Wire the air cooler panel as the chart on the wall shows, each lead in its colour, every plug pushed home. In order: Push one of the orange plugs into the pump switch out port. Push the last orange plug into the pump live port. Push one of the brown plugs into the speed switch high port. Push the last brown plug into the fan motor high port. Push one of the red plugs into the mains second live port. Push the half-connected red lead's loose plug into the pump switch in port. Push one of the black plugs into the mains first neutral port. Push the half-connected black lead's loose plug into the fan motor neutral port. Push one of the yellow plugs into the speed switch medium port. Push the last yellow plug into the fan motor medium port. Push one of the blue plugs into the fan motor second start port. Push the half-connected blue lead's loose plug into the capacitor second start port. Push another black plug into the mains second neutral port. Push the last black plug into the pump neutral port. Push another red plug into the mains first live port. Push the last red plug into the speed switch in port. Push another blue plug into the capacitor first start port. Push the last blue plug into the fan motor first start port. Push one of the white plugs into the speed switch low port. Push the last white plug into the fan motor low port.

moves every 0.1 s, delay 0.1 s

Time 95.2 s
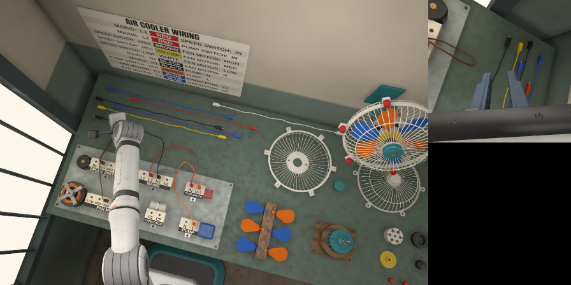C574 R408779343453581534485454588022e448709236

R480514525491506518500
R483521521490506517500
R487526517489506516500
R489527514488506515500
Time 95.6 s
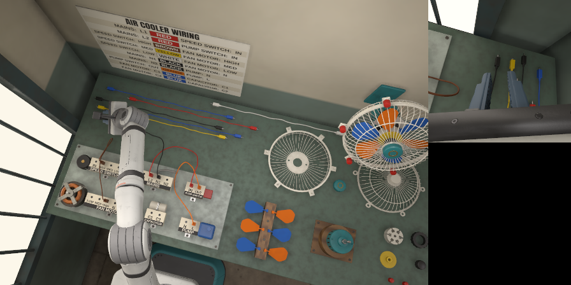C574 R398785355435570528505467594022e447718250

R490529512487506515500
R490530509487506515500
R491530507488506514500
R491528505490504511500
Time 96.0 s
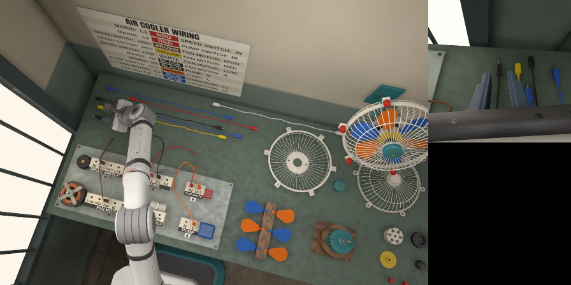C574 R394796360423560522518487597022e447728261

R492524503494503508500
R495515501497501504500
hold
R500500500500500500500
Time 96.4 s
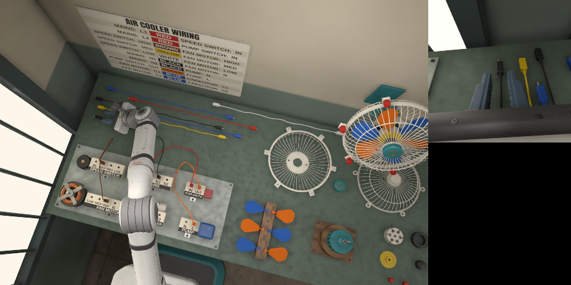C574 R391806362418553520523500597022e447735266

hold
R499500500
R491502502500499500500
R482505505500498500500
R479509506
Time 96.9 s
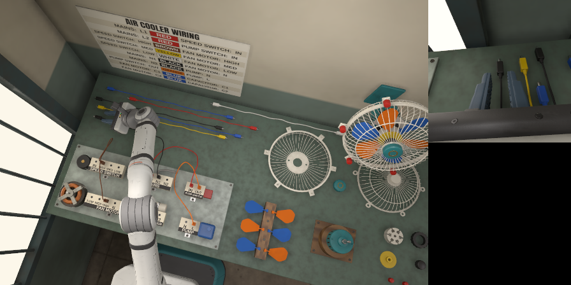C574 R390806362417553520523500597022e447736267

R482509505500499500500
R487508503
R491510503
R496509502
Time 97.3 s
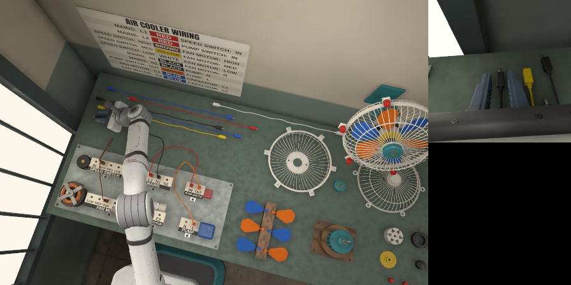C574 R382810364417553518521500598022e443740270

R499508500
hold
hold
R500501500
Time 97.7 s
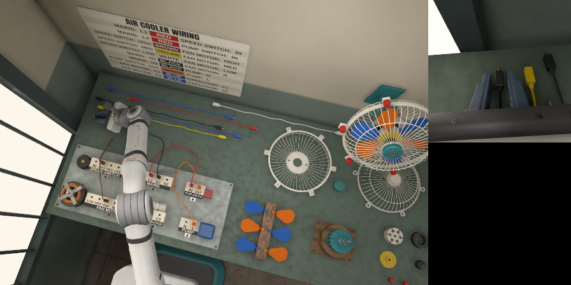C574 R381813364417553518521500598022e442742271

R500501500500500500478
hold
hold
hold
hold
